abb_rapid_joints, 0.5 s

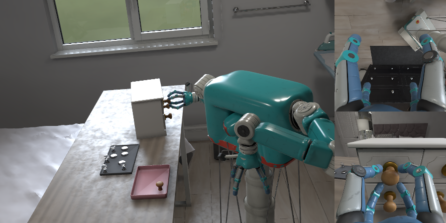R joints -26 -5 109 109 111 -74 69, -39 -654 177, 82 -58 0, -41 -58 -71, 42, tips 0 -28 123, 28 0 123, 0 28 123, -28 0 123. L joints 71 68 -46 124 -79 105 -17, 378 254 252, 0 1 -100, 0 -100 -1, 126, tips 0 73 123, 73 0 123, 0 -73 123, -73 0 123. Torso joints 494. Base. Camera 1277 1009 1065, -56 -72 -41, -76 65 -11
T_ROB_R: MoveAbsJ [-25.8,-4.9,109.3,109.4,111.0,-74.1,69.1], vmax, fine, tool0;
T_ROB_R: g_MoveTo 42.3;
T_ROB_R: Set_thumb [0.0,-28.1,123.2];
T_ROB_R: Set_index [27.6,0.0,123.1];
T_ROB_R: Set_middle [0.0,27.6,123.3];
T_ROB_R: Set_ring [-27.9,0.0,123.1];
T_ROB_L: MoveAbsJ [71.4,67.6,-45.8,124.0,-78.9,104.6,-17.2], vmax, fine, tool0;
T_ROB_L: g_MoveTo 126.1;
T_ROB_L: Set_thumb [0.0,72.7,123.1];
T_ROB_L: Set_index [72.8,0.0,123.1];
T_ROB_L: Set_middle [0.0,-72.8,123.1];
T_ROB_L: Set_ring [-72.8,0.0,123.1];
Set_torso [494.0];
Set_base [0.0,0.0,0.0];

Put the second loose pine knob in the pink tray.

T_ROB_R: MoveAbsJ [-31.2,-6.4,102.7,109.1,115.6,-68.6,124.3], vmax, fine, tool0;
T_ROB_R: g_MoveTo 33.3;
T_ROB_R: Set_thumb [0.0,-22.9,123.1];
T_ROB_R: Set_index [22.9,0.0,123.0];
T_ROB_R: Set_middle [0.0,22.6,122.8];
T_ROB_R: Set_ring [-23.1,0.0,123.0];
Set_base [0.2,0.0,0.0];
